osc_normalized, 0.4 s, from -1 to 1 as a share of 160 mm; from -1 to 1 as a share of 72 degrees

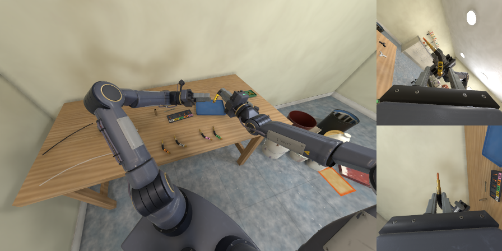R 555 199 305, 48 88 3, -15 12 -98, 12. L 506 250 284, 36 -92 18, -59 -8 80, 47. Camera 38 45 656, 54 37 -76, 56 -83 0

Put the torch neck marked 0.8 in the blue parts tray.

[0.000, 0.004, -0.001, 0.000, 0.000, 0.000, 1.00, 0.056, -0.142, 0.032, 0.000, 0.000, 0.000, 0.15]
